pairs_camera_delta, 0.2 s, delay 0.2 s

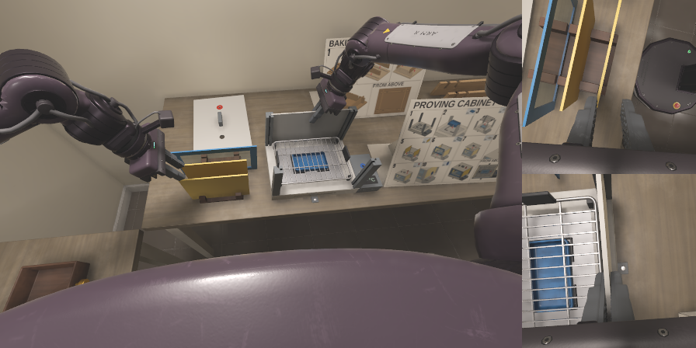R 174 -188 712, -36 49 79, -10 -87 49, 4. L -204 -9 525, 32 39 86, 24 85 -47, 25. Base. Head -6 60. Camera 688, 0 -49 -87

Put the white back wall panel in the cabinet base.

R: position x=+0 y=+2 z=+2 rotation rx=-0.2 ry=-0.2 rz=+0.1 grip=-4 | L: position x=+0 y=+0 z=+0 | base forward=+0 left=+0 turn_left=+0.0
